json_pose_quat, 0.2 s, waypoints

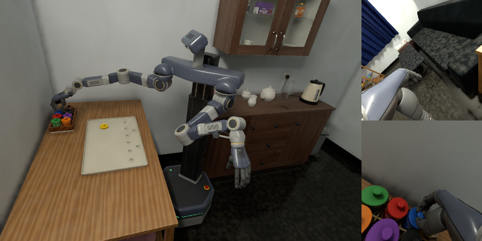R 455 -807 90, 12 -13 -98, 68 -71 18, 9, tips 14 36 123, 24 59 125, 6 62 125, -10 43 56, -22 42 51. L 421 415 146, 0 -1 -100, -77 -64 0, 96, tips 15 12 123, 21 -106 124, 4 -106 125, -13 -107 122, -28 -104 102. Base. Camera 1164 497 817, -77 -39 -50, -50 86 9
{"right": {"position": [0.455, -0.807, 0.090], "rotation": [0.083, 0.925, 0.369, 0.032], "gripper": 0.009, "thumb": [0.014, 0.036, 0.123], "index": [0.024, 0.059, 0.125], "middle": [0.006, 0.062, 0.125], "ring": [-0.010, 0.043, 0.056], "little": [-0.022, 0.042, 0.051]}, "left": {"position": [0.421, 0.415, 0.146], "rotation": [0.003, 0.906, -0.423, 0.001], "gripper": 0.096, "thumb": [0.015, 0.012, 0.123], "index": [0.021, -0.106, 0.124], "middle": [0.004, -0.106, 0.125], "ring": [-0.013, -0.107, 0.122], "little": [-0.028, -0.104, 0.102]}, "base": [0.000, 0.000, 0.000]}

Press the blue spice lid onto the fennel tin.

{"right": {"position": [0.455, -0.806, 0.089], "gripper": 0.013, "thumb": [0.014, 0.033, 0.123], "index": [0.024, 0.062, 0.125], "middle": [0.006, 0.064, 0.125], "ring": [-0.011, 0.042, 0.056], "little": [-0.021, 0.042, 0.051]}}
